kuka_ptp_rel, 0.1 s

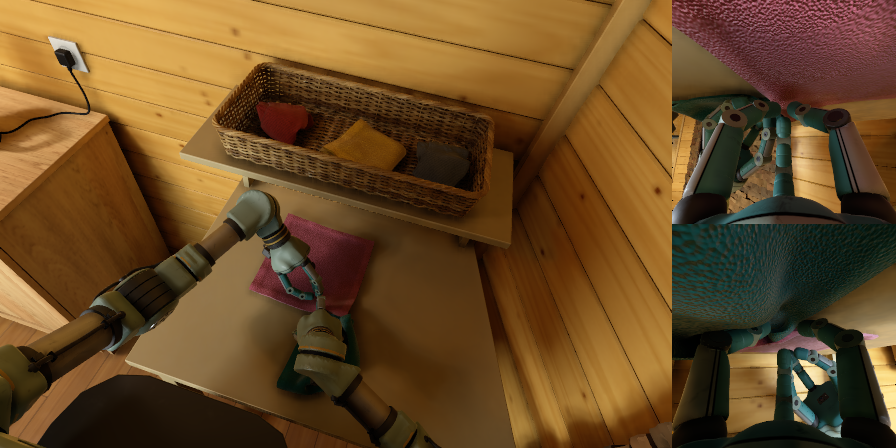R joints 30 29 -58 119 40 -95 19, 492 -83 27, 62 19 -76, 14 93 34, 36, tips 0 -26 147, 22 13 147, -22 13 147. L joints 50 0 -31 52 102 -112 -106, 547 -52 44, -23 -63 -74, 94 5 -33, 9, tips 0 13 146, 11 -7 147, -11 -7 146. Torso joints 348. Base. Camera 118 -174 874, 60 13 -79, 29 -95 7

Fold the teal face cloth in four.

R: GRIP(24.1)
L: GRIP(9.7)
